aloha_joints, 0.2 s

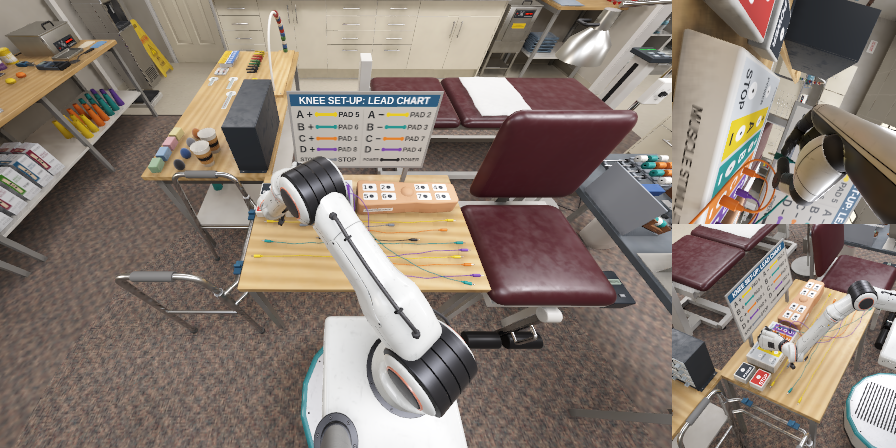R joints -38 59 84 94 -69 -95, 768 232 129, 46 -82 -35, 87 49 0, 0, tips 25 54 154, 26 79 157, 9 64 89, -14 61 79, -31 60 72. Torso joints 567. Base. Head 0 54. Camera 15 158 864, 58 0 -81, 0 -100 0
[-0.658, 1.027, 1.466, 1.644, -1.210, -1.665, 0.00, 0.025, 0.054, 0.154, 0.026, 0.079, 0.157, 0.009, 0.064, 0.089, -0.014, 0.061, 0.079, -0.031, 0.060, 0.072, 0.567, 0.000, 0.000, 0.000, 0.001, 0.951]

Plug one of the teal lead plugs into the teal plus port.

[-0.645, 1.044, 1.468, 1.599, -1.205, -1.633, 0.00, 0.028, 0.074, 0.144, 0.030, 0.061, 0.146, 0.009, 0.064, 0.089, -0.015, 0.061, 0.079, -0.031, 0.059, 0.071, 0.568, 0.000, 0.000, 0.000, 0.000, 0.951]
